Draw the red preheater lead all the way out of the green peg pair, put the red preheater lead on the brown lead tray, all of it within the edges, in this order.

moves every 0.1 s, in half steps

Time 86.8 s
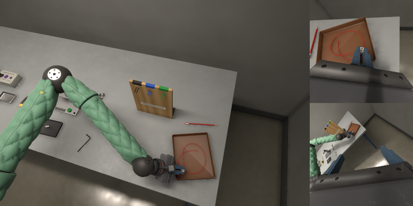C560 R488652151530560574571537441110e401694036 L518751305575566506474537411009e387673382

L501514503e523490488
Le520494489
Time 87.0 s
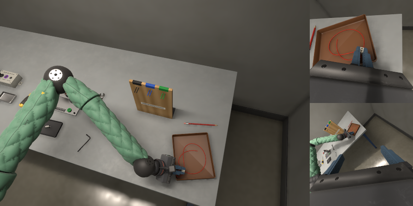C560 R488653151530560574571537441110e401694036 L518753306575566506474537411009e388673381

hold
hold
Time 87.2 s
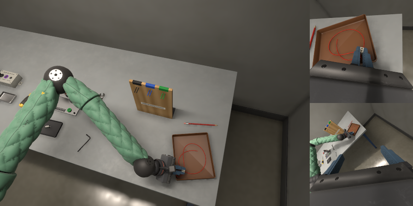C560 R488652151530560574571537441110e401694036 L518753306575566506474537411009e388673381

L496498500500500500523
hold
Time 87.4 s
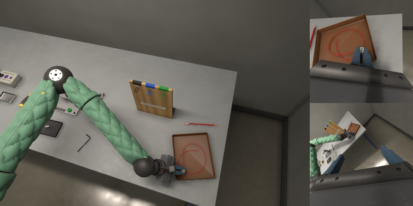C560 R488653151530560574571537441110e402694036 L518753306575566506474537411009e388673382

L498498499
hold
